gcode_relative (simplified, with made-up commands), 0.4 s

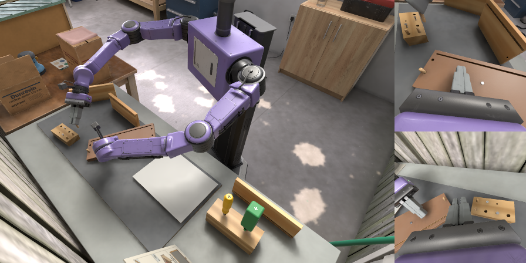R 712 -97 885, 49 64 -59, 74 -66 -10, 6. L 613 20 824, -7 -77 -63, -100 8 0, 0. Base. Camera 614 773 1624, -35 -58 -74, -87 48 4

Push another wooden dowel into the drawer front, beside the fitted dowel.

T1 G91 G1 X-23.4 Y20.4 Z-23.6 A2.1 B2.5 C11.3 S0.0
